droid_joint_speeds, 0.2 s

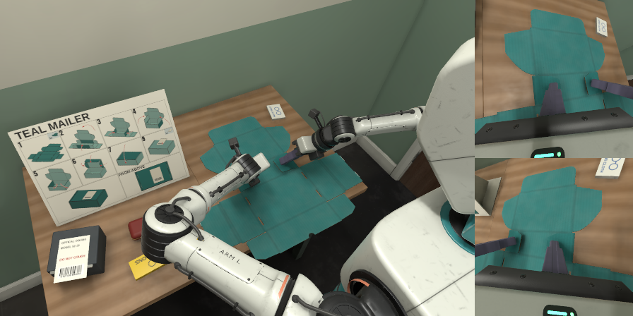R joints 77 33 -98 94 61 -46 75, 567 -55 28, 41 35 -84, 2 -93 -38, 0. L joints 87 36 -112 98 62 -39 83, 564 84 30, 43 -33 -84, 2 -93 38, 0. Torso joints 363. Base. Camera 44 429 890, 54 -31 -78, -45 -89 4

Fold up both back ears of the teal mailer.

[0.41, 0.23, -0.09, 0.26, 0.31, -0.23, -0.12, 1.00, 0.45, 0.23, -0.11, 0.23, 0.42, -0.19, -0.27, 1.00, -0.005, 0.000, 0.000, 0.00]
